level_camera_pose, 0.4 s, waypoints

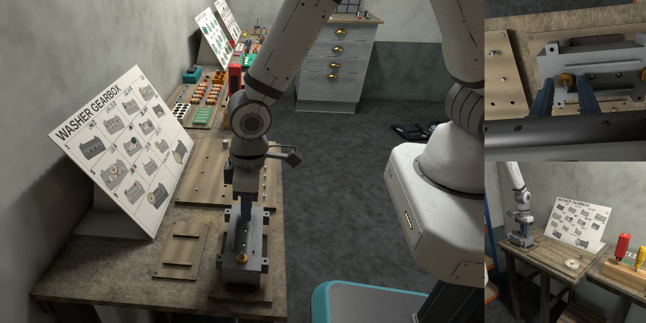R 14 446 466, 0 100 0, -9 0 -100, 29. Base. Camera 517, 1 57 82, 100 -1 0
R503612367500600500491500400029 B500500500

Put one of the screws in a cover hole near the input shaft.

R508604378500600500491500400025
